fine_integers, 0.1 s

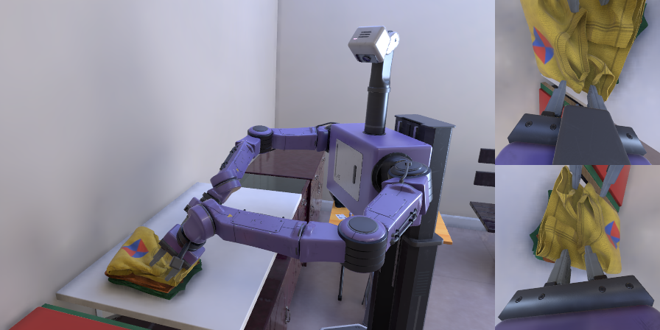R 649 79 79, 64 27 -72, 72 10 68, 29. L 695 210 80, 54 -33 -77, -69 34 -63, 43. Base. Camera 607 1042 610, -14 -94 -30, -99 15 0
64930,7945,7941,16492,20396,9379,2904,69535,21007,7963,-14010,23031,-8602,4269,0,0,0

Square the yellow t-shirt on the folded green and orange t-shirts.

64925,7958,7943,16490,20399,9378,2904,70244,20569,7897,-14236,23282,-7947,4269,4,0,-2
